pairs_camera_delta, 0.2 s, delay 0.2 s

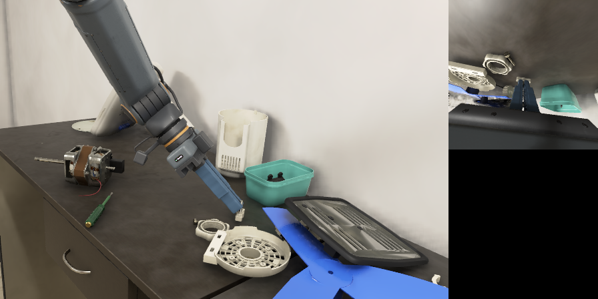R 22 111 879, 64 75 15, 13 -30 95, 4. Camera 413, 8 -95 -31

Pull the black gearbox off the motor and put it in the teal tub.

position x=+0 y=+4 z=+2 grip=-4
